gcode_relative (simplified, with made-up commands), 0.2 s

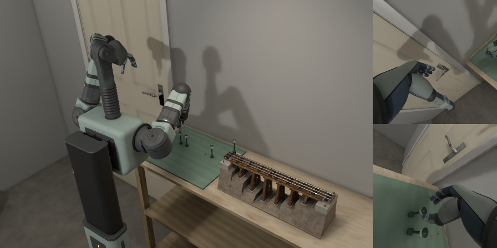R 570 82 962, 1 1 -100, 69 72 2, 34, tips 12 16 104, 20 63 105, 6 63 105, -9 34 55. L 482 328 1309, 0 0 -100, -100 0 0, 81, tips 13 10 103, 18 -89 104, 3 -89 105, -11 -90 102. Base. Camera -814 -1076 2092, 67 53 -52, 60 -80 -6

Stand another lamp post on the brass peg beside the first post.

T1 G91 G1 X-1.0 Y-1.3 Z-0.2
